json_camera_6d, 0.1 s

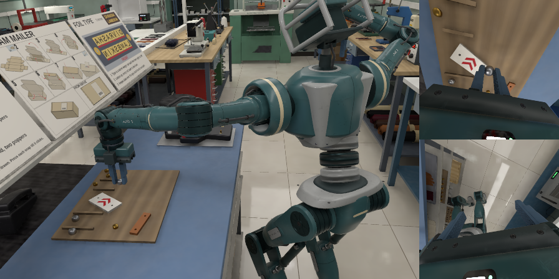R 524 -360 1464, 5 90 43, 90 -23 38, 110. L -284 127 1073, 5 91 41, 99 1 -14, 21. Base. Camera 646, -5 -90 -43
{"right": {"position": [0.524, -0.360, 1.464], "rotation": [-0.441, -0.364, 0.820, 0.896, -0.226, 0.382], "gripper": 0.110}, "left": {"position": [-0.284, 0.127, 1.073], "rotation": [0.134, -0.414, 0.901, 0.990, 0.009, -0.143], "gripper": 0.021}, "base": [0.000, 0.000, 0.000]}

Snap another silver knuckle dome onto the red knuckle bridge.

{"right": {"position": [0.524, -0.360, 1.464], "rotation": [-0.441, -0.365, 0.820, 0.896, -0.225, 0.382], "gripper": 0.110}, "left": {"position": [-0.257, 0.100, 1.130], "rotation": [0.134, -0.420, 0.897, 0.989, 0.005, -0.145], "gripper": 0.010}, "base": [0.000, 0.000, 0.000]}
